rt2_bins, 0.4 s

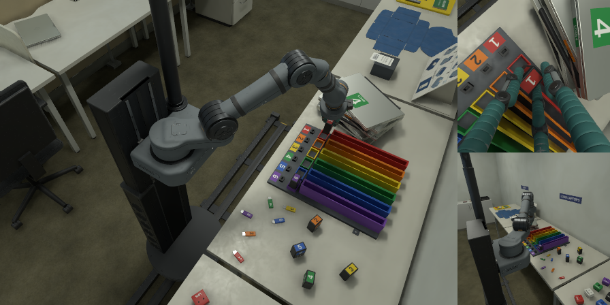R 438 590 151, -1 46 -89, -2 89 46, 35. Base. Camera 591 -477 1192, -33 51 -79, 84 54 0

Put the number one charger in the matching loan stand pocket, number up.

0 121 143 99 129 127 126 255 128 128 128
